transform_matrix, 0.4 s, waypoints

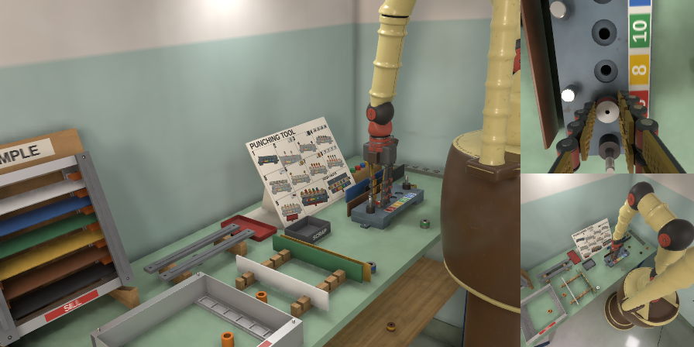R 459 71 890, -1 0 -100, -94 -35 1, 26. Base. Camera -640 997 1483, 86 -40 -33, -44 -89 -7
matrix: 0.354 -0.935 -0.008 0.459 -0.935 -0.354 -0.003 0.071 0.000 0.008 -1.000 0.890; gripper: 0.026
base: 0.000 0.000 0.000

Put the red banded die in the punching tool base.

matrix: 0.354 -0.935 -0.008 0.458 -0.935 -0.354 -0.005 0.071 0.002 0.009 -1.000 0.883; gripper: 0.001
